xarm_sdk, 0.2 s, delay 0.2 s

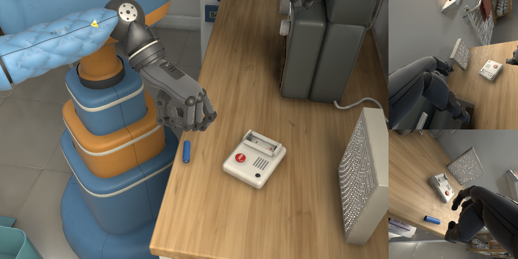R 427 1 74, 24 -22 -94, 84 53 9, 15, tips 17 25 107, 26 68 109, 6 44 75, -13 40 67. L 394 233 267, 0 0 -100, -100 0 0, 96, tips 17 13 122, 29 -106 123, 6 -107 125, -18 -107 121. Camera 834 -237 562, -59 38 -72, 56 83 -3
right.set_servo_cartesian([426.8, 1.1, 73.6, 174.6, 18.3, 120.8])
right.set_gripper_position(129)
right.move_thumb(17.4, 24.7, 107.1)
right.move_index(25.9, 67.6, 108.6)
right.move_middle(5.6, 43.8, 74.6)
right.move_ring(-13.1, 40.4, 66.5)
left.set_servo_cartesian([394.4, 233.1, 266.8, 179.9, 0.0, -90.0])
left.set_gripper_position(850)
left.move_thumb(16.9, 12.7, 122.0)
left.move_index(29.1, -106.0, 123.5)
left.move_middle(5.6, -106.9, 124.6)
left.move_ring(-18.0, -107.0, 121.0)

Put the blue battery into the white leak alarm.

right.set_servo_cartesian([419.2, 10.4, 27.6, 173.4, 20.8, 125.0])
right.set_gripper_position(136)
right.move_thumb(17.5, 24.1, 107.5)
right.move_index(26.5, 68.4, 108.7)
right.move_middle(5.6, 43.9, 75.0)
right.move_ring(-13.2, 40.6, 67.0)
left.set_servo_cartesian([394.3, 233.0, 266.9, 179.9, 0.0, -90.0])
